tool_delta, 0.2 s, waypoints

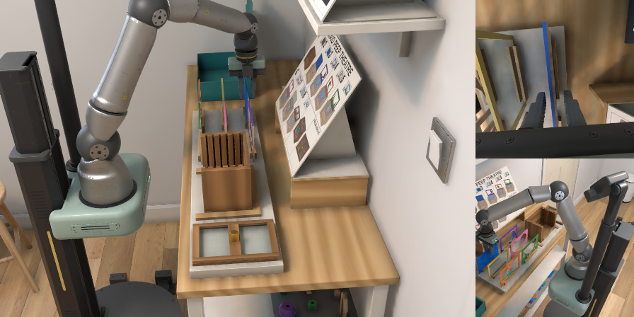R 7 745 1567, 0 100 0, 100 0 7, 26. Camera 871, -2 53 85, 100 3 0

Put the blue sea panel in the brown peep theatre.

R500500500500500500474
